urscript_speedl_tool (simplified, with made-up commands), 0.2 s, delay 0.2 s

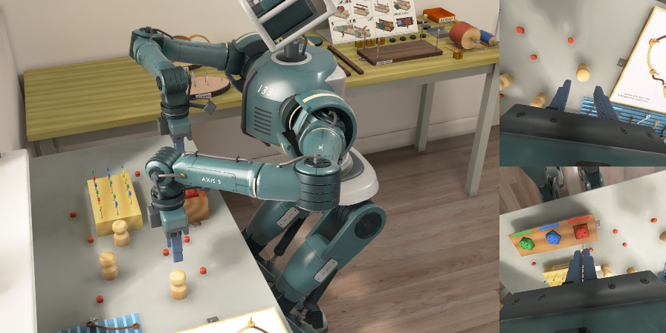R -194 792 1324, 0 100 0, 32 0 -95, 4. L -180 838 1022, 0 100 1, 34 1 -94, 44. Base. Camera 970, -1 53 85, 100 2 0

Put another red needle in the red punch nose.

right: speedl(in_tool([0.027, 0.017, 0.043, 0.00, 0.00, 0.00]), a=5)
right: rq_move(254)
left: speedl(in_tool([0.000, 0.000, 0.000, 0.00, 0.00, 0.00]), a=5)
left: rq_move(154)
set_base([0.000, 0.000, 0.00])
